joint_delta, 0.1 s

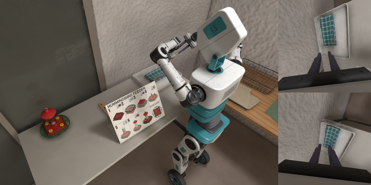R joints 86 67 -68 104 -88 69 -59, 558 -271 276, 51 36 -78, -84 1 -55, 30. L joints 125 5 -111 88 -86 69 -9, 551 -28 279, 53 -1 -85, -85 1 -53, 30. Torso joints 400. Base. Camera -314 923 1120, 56 -46 -69, -64 -77 0

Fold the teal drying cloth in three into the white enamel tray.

done
